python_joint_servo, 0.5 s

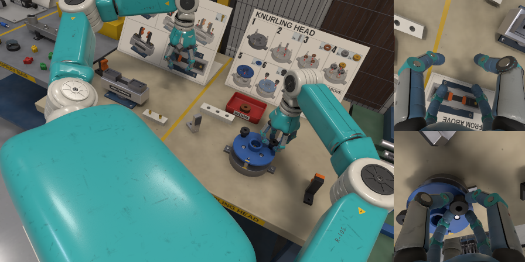R joints 100 18 -72 63 96 -94 -166, 510 9 91, -1 -1 -100, -63 -78 1, 29, tips 0 -21 123, 21 0 123, 0 22 123, -20 0 124. L joints 81 83 -59 98 -78 100 -144, 458 399 153, 1 0 -100, -100 0 -1, 59, tips 0 36 123, 36 0 123, 0 -36 123, -37 0 123. Torso joints 363. Base. Camera -79 -217 681, 52 47 -72, 76 -64 13
right.servo_j([1.741, 0.323, -1.264, 1.102, 1.667, -1.638, -2.901])
right.gripper.move(0.029)
right.move_thumb(0.000, -0.021, 0.123)
right.move_index(0.021, 0.000, 0.123)
right.move_middle(0.000, 0.022, 0.123)
right.move_ring(-0.020, 0.000, 0.124)
left.servo_j([1.417, 1.442, -1.036, 1.713, -1.359, 1.750, -2.516])
left.gripper.move(0.059)
left.move_thumb(0.000, 0.036, 0.123)
left.move_index(0.036, 0.000, 0.123)
left.move_middle(0.000, -0.036, 0.123)
left.move_ring(-0.037, 0.000, 0.123)
torso.move(0.363)
base.move(0.000, 0.000, 0.000)

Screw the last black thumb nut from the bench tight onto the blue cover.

right.servo_j([1.750, 0.328, -1.284, 1.112, 1.681, -1.622, -2.030])
right.gripper.move(0.009)
right.move_thumb(0.000, -0.013, 0.120)
right.move_index(0.008, 0.000, 0.119)
right.move_middle(0.000, 0.011, 0.119)
right.move_ring(-0.007, 0.000, 0.119)
left.gripper.move(0.060)
left.move_index(0.037, 0.000, 0.123)
left.move_ring(-0.036, 0.000, 0.123)
